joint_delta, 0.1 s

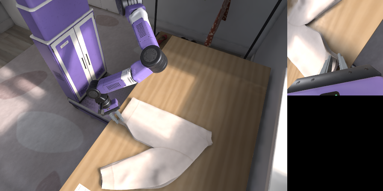R joints 37 82 121 106 -59 -87 76, 471 -432 32, 45 1 -89, -67 -66 -34, 23. Torso joints 439. Camera 842 -808 1016, -28 50 -82, 88 48 0

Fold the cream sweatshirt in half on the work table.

R479499497516517521495500
